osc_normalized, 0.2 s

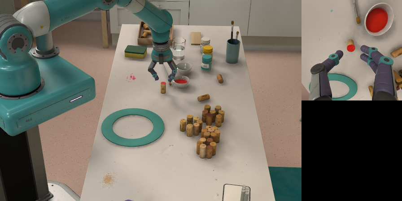R 108 528 67, -2 10 -99, 73 68 6, 33, tips 0 -24 122, 10 23 123, -10 23 123. Camera 1234 -532 1000, -62 55 -56, 67 75 -1

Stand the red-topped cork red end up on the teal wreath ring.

[-0.009, -0.004, -0.103, 0.005, -0.005, -0.028, 0.38, 0.000, 0.000, 0.000, 0.000, 0.000, 0.000, 0.000, 0.000, 0.000]
